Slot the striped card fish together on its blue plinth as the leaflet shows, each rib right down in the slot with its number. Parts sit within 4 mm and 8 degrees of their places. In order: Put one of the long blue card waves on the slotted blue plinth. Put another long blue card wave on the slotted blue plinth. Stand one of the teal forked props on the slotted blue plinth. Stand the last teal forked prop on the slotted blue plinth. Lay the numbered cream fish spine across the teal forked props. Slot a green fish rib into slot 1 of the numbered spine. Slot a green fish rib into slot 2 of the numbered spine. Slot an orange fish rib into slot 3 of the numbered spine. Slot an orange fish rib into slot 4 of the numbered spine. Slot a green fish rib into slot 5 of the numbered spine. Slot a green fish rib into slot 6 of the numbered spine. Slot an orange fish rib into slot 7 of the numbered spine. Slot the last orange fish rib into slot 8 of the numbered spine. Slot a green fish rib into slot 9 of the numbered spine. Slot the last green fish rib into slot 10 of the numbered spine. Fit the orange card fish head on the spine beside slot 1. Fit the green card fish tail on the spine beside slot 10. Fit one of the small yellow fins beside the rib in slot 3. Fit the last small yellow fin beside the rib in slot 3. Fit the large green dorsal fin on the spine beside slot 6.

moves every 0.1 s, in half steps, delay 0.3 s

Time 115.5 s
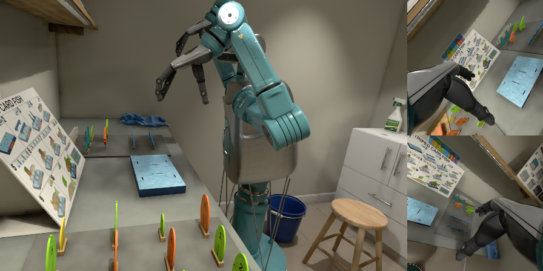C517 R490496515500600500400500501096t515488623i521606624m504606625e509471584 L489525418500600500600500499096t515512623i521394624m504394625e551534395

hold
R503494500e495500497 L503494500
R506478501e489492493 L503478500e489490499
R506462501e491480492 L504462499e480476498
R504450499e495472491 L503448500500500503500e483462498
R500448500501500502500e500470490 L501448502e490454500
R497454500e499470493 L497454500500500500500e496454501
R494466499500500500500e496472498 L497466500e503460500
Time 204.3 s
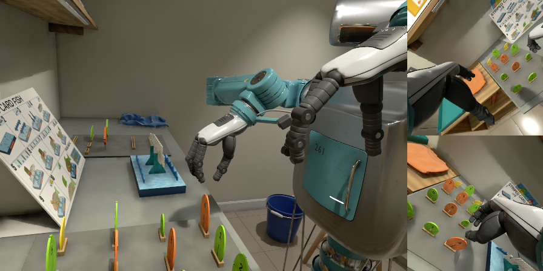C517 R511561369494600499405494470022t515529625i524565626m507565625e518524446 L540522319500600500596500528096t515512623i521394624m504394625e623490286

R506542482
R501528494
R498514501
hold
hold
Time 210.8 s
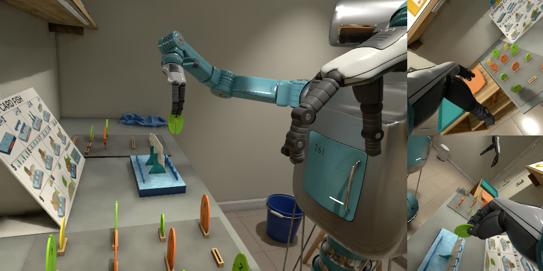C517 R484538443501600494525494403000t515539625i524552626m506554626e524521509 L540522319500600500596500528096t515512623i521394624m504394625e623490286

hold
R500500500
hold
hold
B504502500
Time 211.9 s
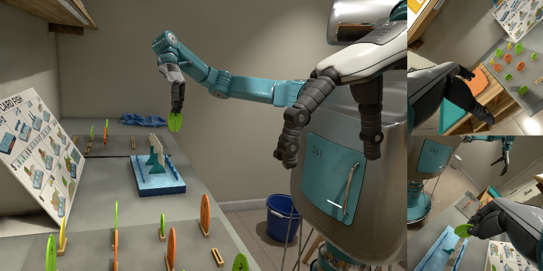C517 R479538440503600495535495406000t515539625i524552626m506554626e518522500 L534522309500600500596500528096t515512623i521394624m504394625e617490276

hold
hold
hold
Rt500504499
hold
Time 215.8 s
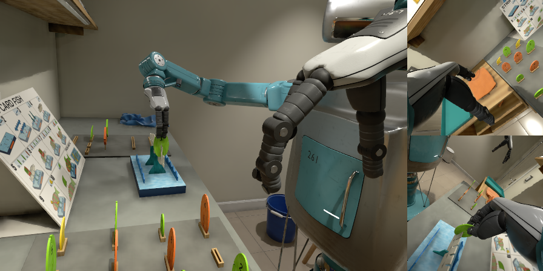C517 R473556433507600497525496403000t514538625i524552626m506554626e515529496 L529522301500600500596500528096t515512623i521394624m504394625e612490268

R504506502498500504500
R507506505496500508500
R507504505496500511500
R505502503
hold
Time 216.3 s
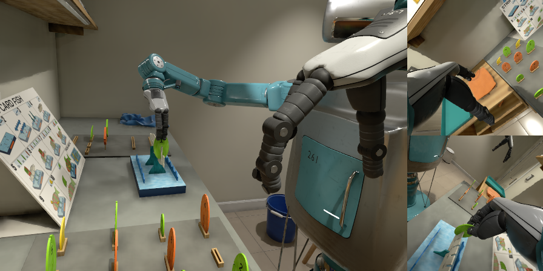C517 R474557433505600496525495403000t514538625i524552626m506554626e516530498 L529522301500600500596500528096t515512623i521394624m504394625e612490268

R500500500498500501500
hold
hold
hold
R499514498t501502499i500499499m500499499
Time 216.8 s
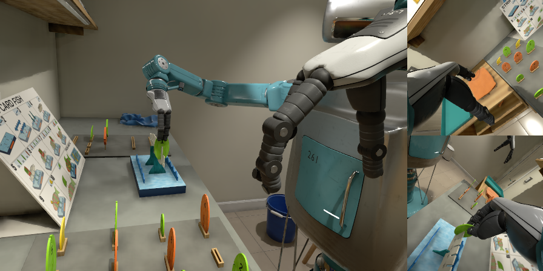C517 R474557433501600495525495403000t514538625i524552626m506554626e518530500 L529522301500600500596500528096t515512623i521394624m504394625e612490268

R500526500t500499500i500499500m500499500
R500524500i500501500m500501500
R500514503t500499500i500502500m500502500e504498505
R500500503t500498500i500503500m500503500
R500490503t500497500i500504500m500503500
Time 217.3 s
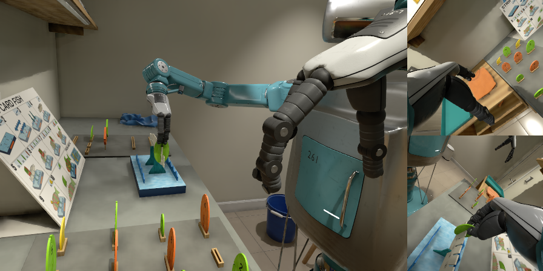C517 R474561433501600495525495403002t514537625i524553626m506554626e518532500 L529522301500600500596500528096t515512623i521394624m504394625e612490268

R498484501t500496500i500507500m500504500
R498482501
R500486500t501499500i500503500
R502492499
hold
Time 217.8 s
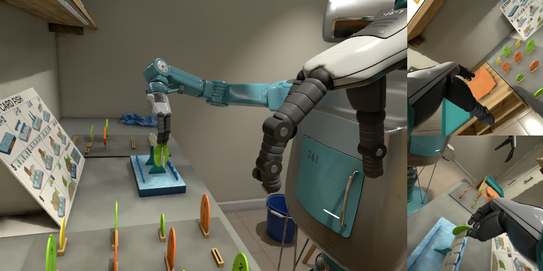C517 R474559434501600495525495403012t514533625i524560626m506560625e518530500 L529522301500600500596500528096t515512623i521394624m504394625e612490268

hold
hold
R502494496500502500500t500496500i500504500m500505500
R507486489500506500500t500495500i500505500
R515480470500514500500
R525478452500522500500
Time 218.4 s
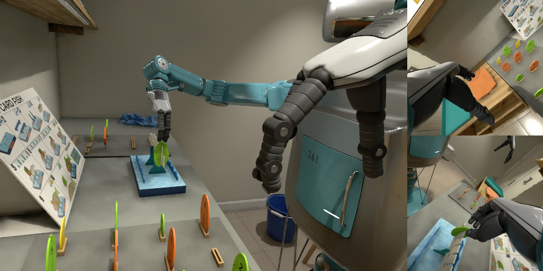C517 R474558433501600495525495403014t515532625i524561626m506561625e518530500 L529522301500600500596500528096t515512623i521394624m504394625e612490268

R535480431500530500500
R542482421500536500500
R544486417500538500500
R544488417499538498500e484486480
R542488415497538500500
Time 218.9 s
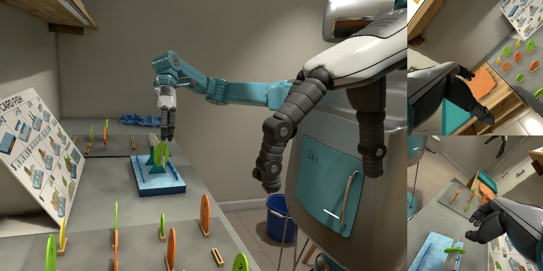C517 R481552420500600495503495400022t515528625i524565626m506565626e518528500 L529522301500600500596500528096t515512623i521394624m504394625e612490268

R542490415497538500500
R545496416497538500500
R545500416500538500500
R544500417500538500500
R542498415497538500500
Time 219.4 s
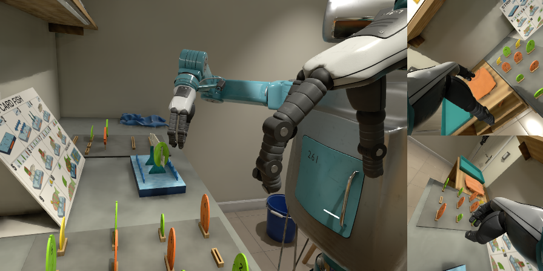C517 R492550397498600495469495405022t515528625i524565626m506565626e511526490 L529522301500600500596500528096t515512623i521394624m504394625e612490268

R542500415497538500500
R544502417500538500500e474478387
R544504414500538500500
R544510414498538501500
R545520416498538501500
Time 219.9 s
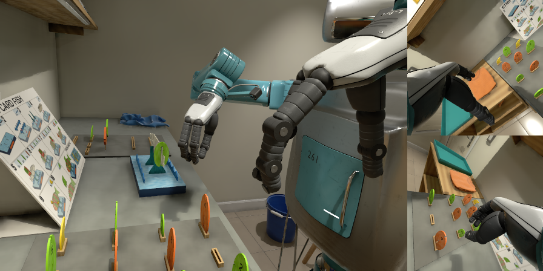C517 R504550375497600496439495421022t515528625i524565626m506565626e502522465 L529522301500600500596500528096t515512623i521394624m504394625e612490268

R544530417500538500500
R544538417500538500500e527498376
R544542417498538501500e538478383
R541542419498536501500e545464393
R537544427498532501500e550482402
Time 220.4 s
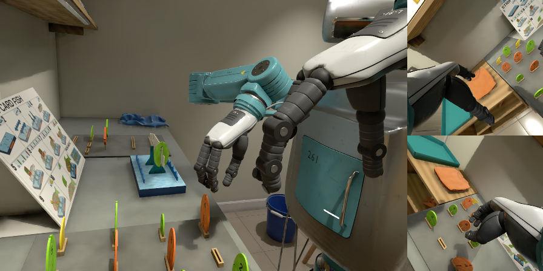C517 R515556353496600498416495446022t515528625i524565626m506565626e504520432 L529522301500600500596500528096t515512623i521394624m504394625e612490268

R526548446498524501500e543512425
R517550466499516498500e528526455
R508540484499508498500e514528479
R501528494e503528495
Re500518503
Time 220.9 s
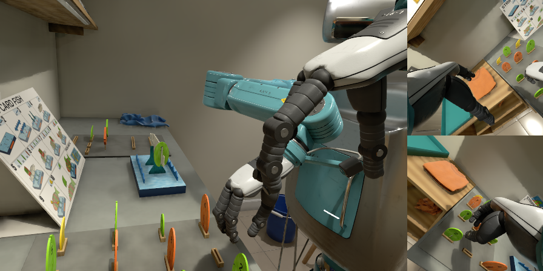C517 R523568337495600499405495469022t515528625i524565626m506565626e515519410 L529522301500600500596500528096t515512623i521394624m504394625e612490268

R498504501
hold
R500502500
hold
hold
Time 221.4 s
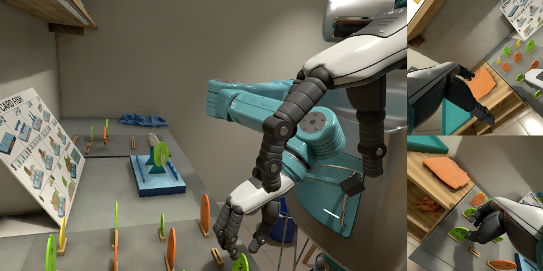C517 R523572336495600499405495470022t515528625i524565626m506565626e516523409 L529522301500600500596500528096t515512623i521394624m504394625e612490268

hold
R506500501498498501500
R510500503500496503500
R508502504501496502500
R504500502500498500500
R500500500
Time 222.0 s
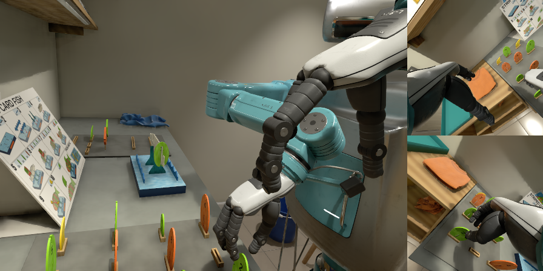C517 R524572336494600498405494469022t515528625i524565626m506565626e516523409 L529522301500600500596500528096t515512623i521394624m504394625e612490268

hold
hold
R500506500t500507500i500493500m500495500
R499512498
R499518498t500507500i500493500m500494500
